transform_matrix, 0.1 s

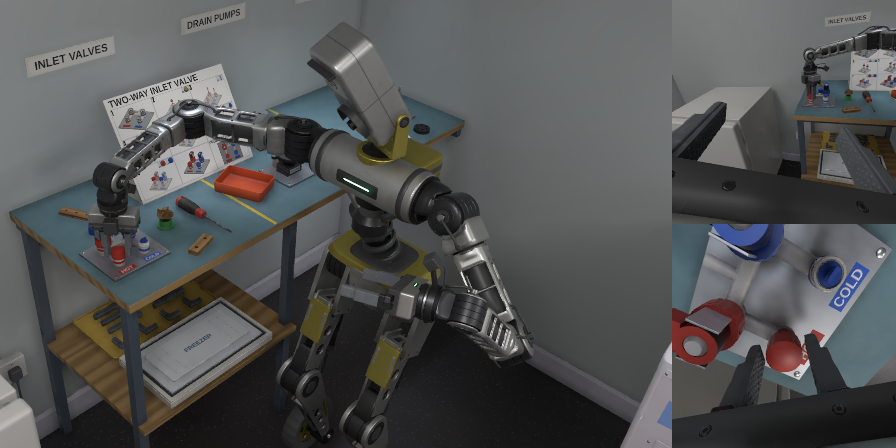R 460 -440 47, 0 0 -100, -65 76 0, 41. L 389 229 304, 28 -96 -7, -91 -25 -34, 110. Base. Camera 1265 823 1154, -66 -50 -57, -65 76 8
right matrix: -0.761 -0.648 0.001 0.460 -0.648 0.761 0.004 -0.440 -0.003 0.002 -1.000 0.047; gripper: 0.041
left matrix: -0.304 -0.909 0.285 0.389 -0.159 -0.246 -0.956 0.229 0.939 -0.336 -0.069 0.304; gripper: 0.110
base: 0.000 0.000 0.000

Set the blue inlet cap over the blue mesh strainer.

right matrix: -0.756 -0.654 0.003 0.459 -0.654 0.756 0.001 -0.442 -0.003 -0.002 -1.000 0.064
